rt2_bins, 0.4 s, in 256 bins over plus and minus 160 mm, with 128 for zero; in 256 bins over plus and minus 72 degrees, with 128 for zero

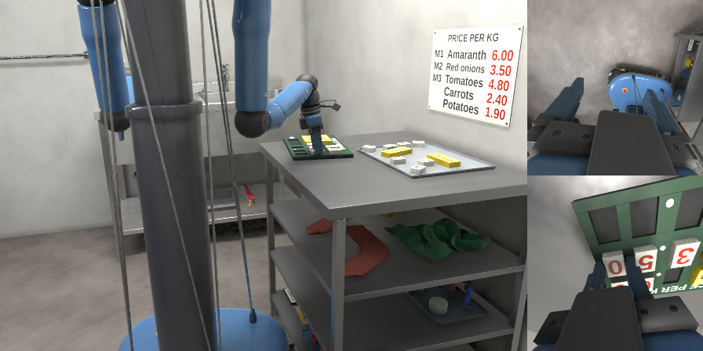R 317 -398 857, 2 -18 -98, 99 11 0, 35. L 450 293 883, 0 0 -100, 0 -100 0, 94. Base. Camera -1142 -297 1216, 95 6 -30, 5 -100 -3

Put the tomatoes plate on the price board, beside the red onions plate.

0 128 125 146 128 128 124 160 128 128 128 128 128 128 0 128 128 128
